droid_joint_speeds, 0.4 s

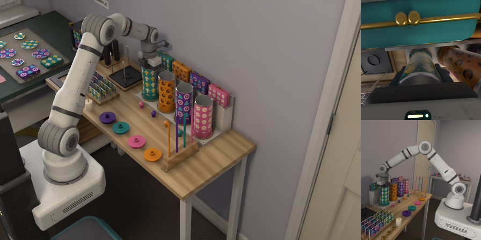R joints -19 41 85 0 54 19, 638 202 117, 1 0 -100, 0 -100 0, 73. Torso joints 429. Base. Camera -421 -1155 1359, 51 56 -66, 74 -67 0

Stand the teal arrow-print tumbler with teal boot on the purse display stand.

[0.00, 0.01, 0.00, 0.00, -0.01, 0.00, 0.22, 0.000, 0.000, 0.000, 0.000]
